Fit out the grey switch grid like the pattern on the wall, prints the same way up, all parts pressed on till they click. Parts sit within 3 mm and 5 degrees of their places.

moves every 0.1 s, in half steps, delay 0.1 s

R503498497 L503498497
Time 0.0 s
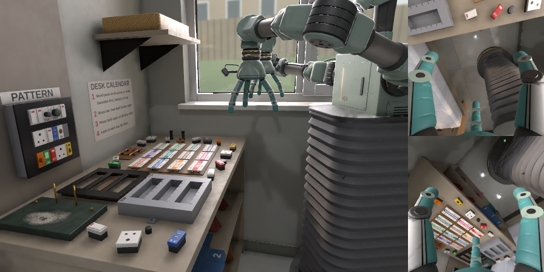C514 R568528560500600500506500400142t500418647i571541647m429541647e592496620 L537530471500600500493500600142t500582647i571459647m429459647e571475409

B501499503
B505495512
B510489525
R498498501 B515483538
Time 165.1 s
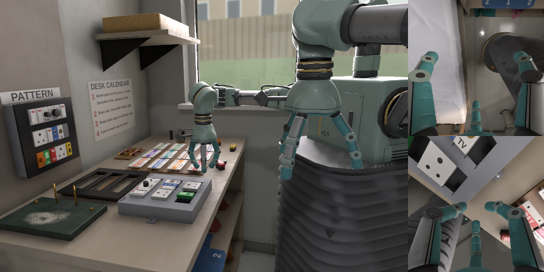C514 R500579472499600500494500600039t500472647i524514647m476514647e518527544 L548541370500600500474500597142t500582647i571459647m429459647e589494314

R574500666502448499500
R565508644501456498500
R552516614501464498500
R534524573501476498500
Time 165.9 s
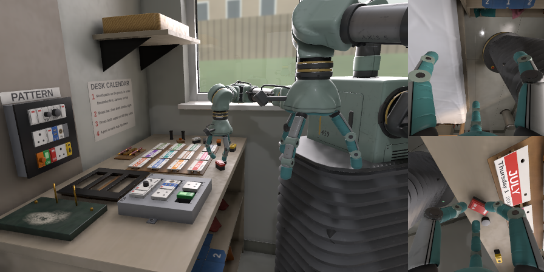C514 R514584504500600500461500592039t500472647i524514647m476514647e541527569 L548541370500600500474500597142t500582647i571459647m429459647e589494314

hold
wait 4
R501498498
R501498496
hold
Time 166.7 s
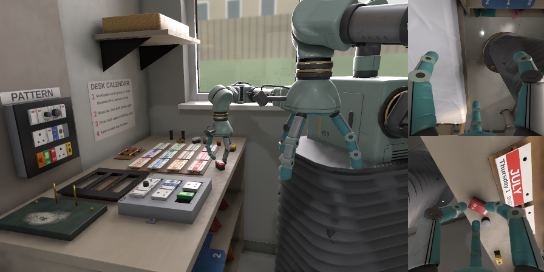C514 R514584505500600500461500592039t500472647i524514647m476514647e541527569 L548541370500600500474500597142t500582647i571459647m429459647e589494314

hold
hold
hold
R503504497500498500500
R505512494
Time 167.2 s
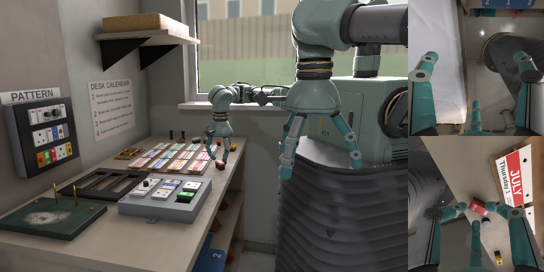C514 R514584504500600500461500592039t500472647i524514647m476514647e541527569 L548541370500600500474500597142t500582647i571459647m429459647e589494314

R505522494502496501500
R503528497
R504526499
R502520499500500500500
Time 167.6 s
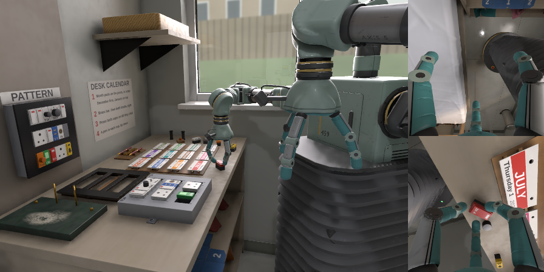C514 R515588504500600501459499591039t500472647i524514647m476514647e540529569 L548541370500600500474500597142t500582647i571459647m429459647e589494314

hold
hold
hold
Rt500504500i496498500m504498500
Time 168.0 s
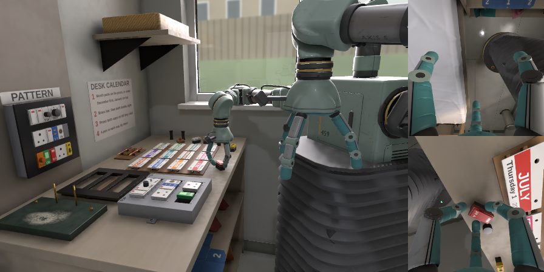C514 R515590504500600500459500591039t500472647i524514647m476514647e540529569 L548541370500600500474500597142t500582647i571459647m429459647e589494314

Rt500505500i495497500
Rt500505500i495497500m504497500
Rt500505500i495497500m504497500
Rt500505500i495497500m504497500
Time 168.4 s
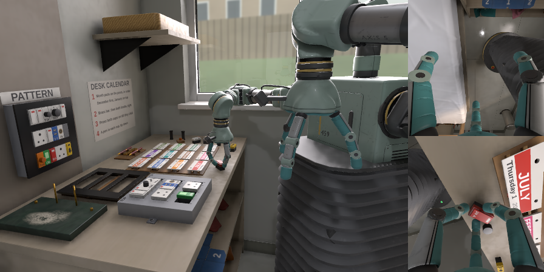C514 R515590504500600500459500591028t500478647i519511647m480511647e540529569 L548541370500600500474500597142t500582647i571459647m429459647e589494314

Rt500505500i495497500m505498500
Rt500505500i499500499m500501500
Rt500503499i494498498m505498498
Rt500505497i490495495m509495495
Rt500508496i486492493m514492493
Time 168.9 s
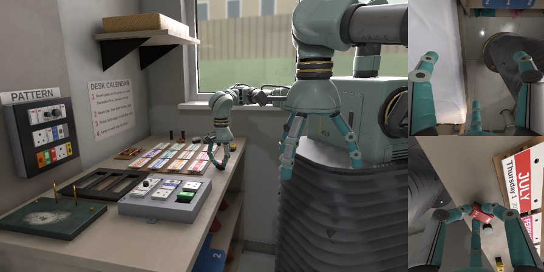C514 R515590504500600500459500591024t500482647i518510647m481511647e540529569 L548541370500600500474500597142t500582647i571459647m429459647e589494314

hold
Ri487494494
hold
Rm512494494
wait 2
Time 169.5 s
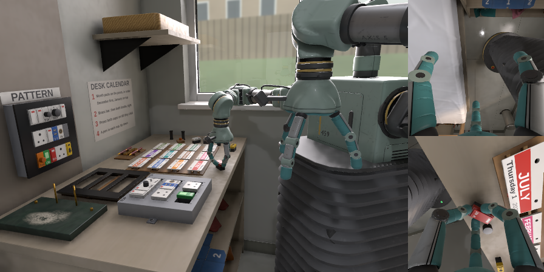C514 R515590504500600500459500591022t500482646i517509647m482509646e540529569 L548541370500600500474500597142t500582647i571459647m429459647e589494314

R502486499
R501470496
R495434483500494500500
R489404464500486500500
R475398428500474500500
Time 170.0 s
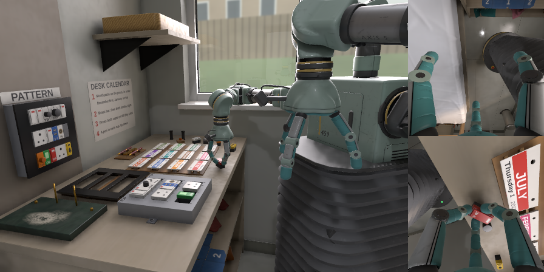C514 R514585503500600500458500591022t500482646i517509647m482509646e539527567 L548541370500600500474500597142t500582647i571459647m429459647e589494314

R465412396500462500500
R454442363500452500500
R446468345500444500500i487495494m512495495
R443486335500440500500
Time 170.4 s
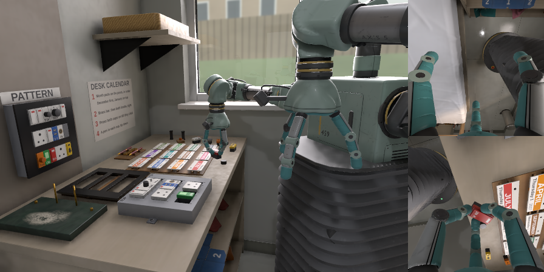C514 R508572487500600500441500581022t500482646i517509647m482509646e524521551 L548541370500600500474500597142t500582647i571459647m429459647e589494314

R442494329500438500500
R440496330498438501500
R440498330498438501500
R443498335499442502500
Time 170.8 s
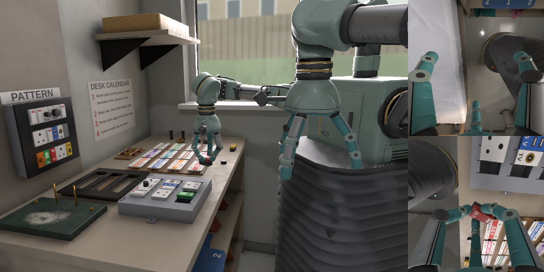C514 R499571461501600501418500558022t500483646i517509647m482509647e511517526 L548541370500600500474500597142t500582647i571459647m429459647e589494314

R446500345499444502500
R456506371499454502500
R465514402499464502500
R480522439498478501500
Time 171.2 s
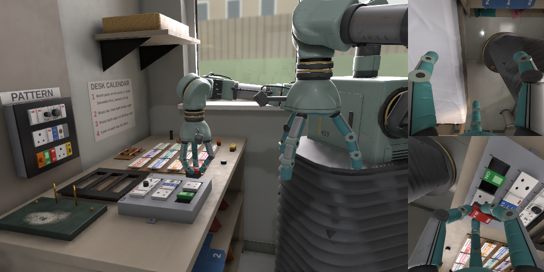C514 R490572438500600501405500532022t500483646i517509647m482509647e506515504 L548541370500600500474500597142t500582647i571459647m429459647e589494314

R491526469498488501500
R497520488
hold
Rm513495494
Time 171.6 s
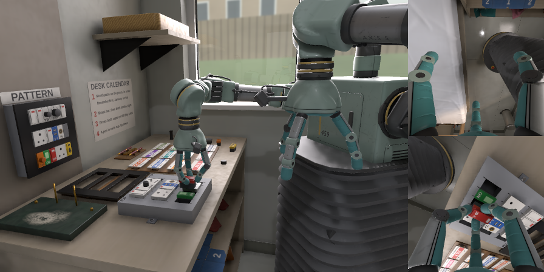C514 R488576432500600500403500525022t500483646i517509647m482509647e506517500 L548541370500600500474500597142t500582647i571459647m429459647e589494314

hold
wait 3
R501498504
R502498506
hold
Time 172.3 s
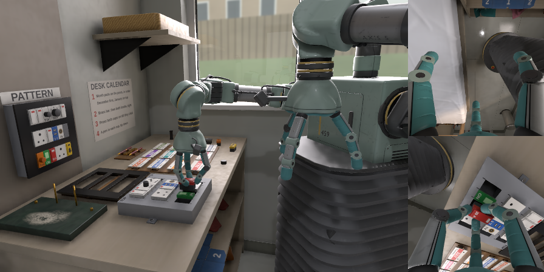C514 R488576432500600500403500525022t500483646i517509647m482510646e506517500 L548541370500600500474500597142t500582647i571459647m429459647e589494314

hold
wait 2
R504498501
hold
R506500498
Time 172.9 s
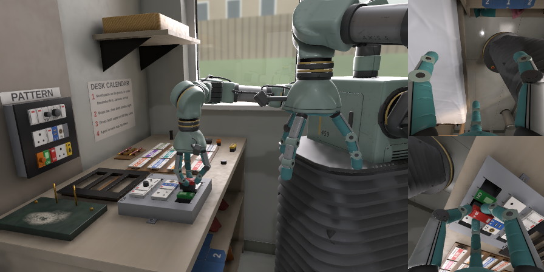C514 R488576432500600500403500525022t500483646i517509647m482510646e506517501 L548541370500600500474500597142t500582647i571459647m429459647e589494314

R506502498500502500500i486496494m513496494
R506506498
R504510501
R502514501
